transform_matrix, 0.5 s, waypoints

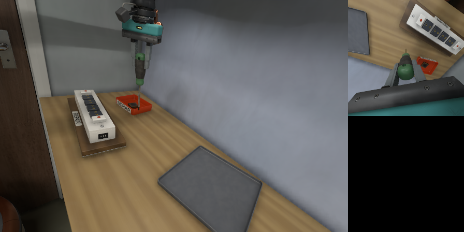R 716 102 284, 6 8 -100, -81 59 0, 33. Camera 584 -435 389, 43 78 -45, 90 -39 19
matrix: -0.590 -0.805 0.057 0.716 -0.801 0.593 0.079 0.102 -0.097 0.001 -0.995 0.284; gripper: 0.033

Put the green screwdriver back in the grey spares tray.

matrix: -0.015 -1.000 0.002 0.799 -0.991 0.015 0.134 -0.015 -0.134 0.000 -0.991 0.273; gripper: 0.024
